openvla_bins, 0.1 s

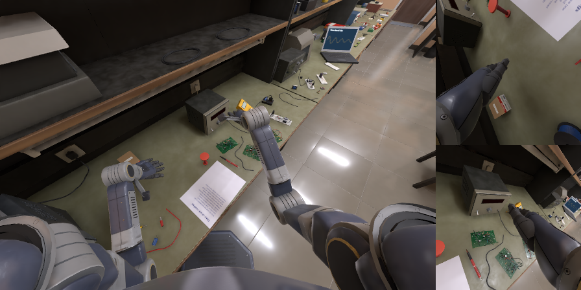R 87 -72 686, -9 52 85, 4 -85 52, 29, tips 55 104 74, 26 141 100, 5 154 102, -18 145 98, -40 121 87. L -341 159 670, -52 52 68, -53 43 -73, 28, tips 56 -104 75, 26 -141 101, 4 -153 102, -17 -142 101, -40 -121 87. Camera 1521, 0 -60 -80

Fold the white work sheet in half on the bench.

128 128 128 128 128 128 77 128 128 128 128 128 128 128 128 128 128 128 128 128 128 128 136 138 130 128 137 128 76 128 128 128 128 128 128 128 128 128 128 128 128 128 128 128
